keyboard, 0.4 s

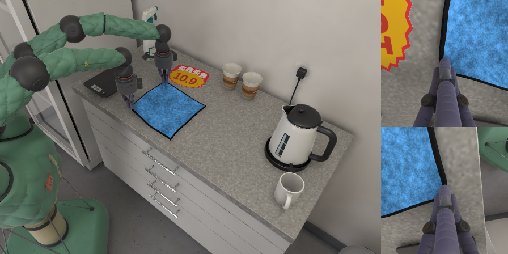R -247 857 925, 0 100 0, -39 0 -92, 6. L -107 858 1104, 0 100 0, 12 0 -99, 5. Camera 906, 1 73 68, 100 -2 0

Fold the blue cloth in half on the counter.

R> a47 r28 w26 q1 x2 L> a50 r27 w27 q1 x5
